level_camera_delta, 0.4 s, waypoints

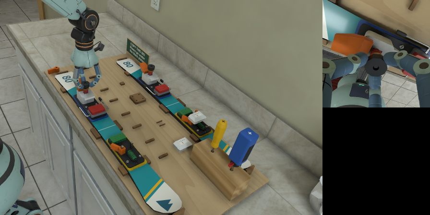R -197 640 905, 0 100 0, 52 0 -85, 26, tips 0 -22 146, 18 10 146, -19 9 146. Base. Camera 750, 8 62 78, 99 -13 0

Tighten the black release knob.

R500500500500602501499t500498500i501500500m499501500 B500500500
